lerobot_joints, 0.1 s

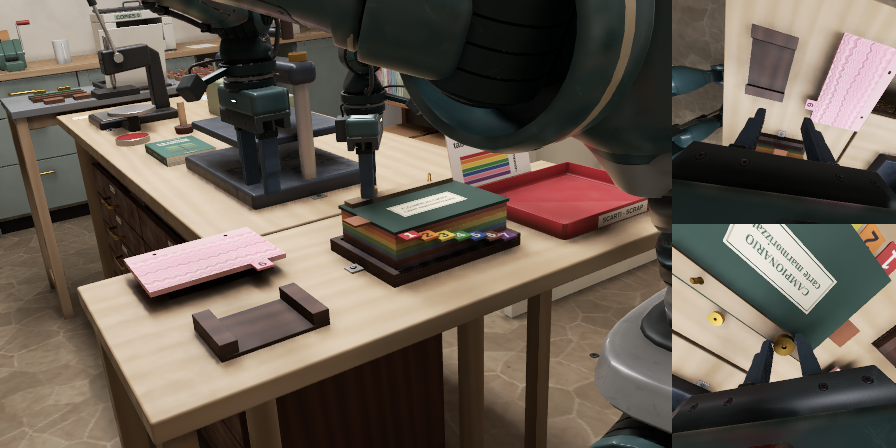R joints 93 16 -108 78 -84 74 -163, 517 -57 103, 1 0 -100, -68 73 -1, 32. L joints 112 37 -118 101 -75 73 -41, 465 171 181, 0 0 -100, 99 -14 0, 50. Torso joints 447. Base. Camera -252 615 423, 74 -58 -35, -64 -77 -8
{"right_j1.pos": 93.0, "right_j2.pos": 16.3, "right_j3.pos": -107.9, "right_j4.pos": 77.8, "right_j5.pos": -84.1, "right_j6.pos": 73.6, "right_j7.pos": -162.7, "right_grip.pos": 29, "left_j1.pos": 112.3, "left_j2.pos": 37.2, "left_j3.pos": -118.3, "left_j4.pos": 100.9, "left_j5.pos": -74.8, "left_j6.pos": 73.4, "left_j7.pos": -41.2, "left_grip.pos": 46, "t1.pos": 446.7, "forward.pos": 0.0, "left.pos": 0.0, "turn_left.pos": 0.0}

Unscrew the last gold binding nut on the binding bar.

{"right_j1.pos": 93.2, "right_j2.pos": 16.2, "right_j3.pos": -108.0, "right_j4.pos": 77.8, "right_j5.pos": -83.9, "right_j6.pos": 73.7, "right_j7.pos": -154.2, "right_grip.pos": 38, "left_j1.pos": 112.3, "left_j2.pos": 37.2, "left_j3.pos": -118.3, "left_j4.pos": 100.8, "left_j5.pos": -74.8, "left_j6.pos": 73.4, "left_j7.pos": -41.2, "left_grip.pos": 46, "t1.pos": 446.7, "forward.pos": -0.1, "left.pos": 0.2, "turn_left.pos": 0.0}
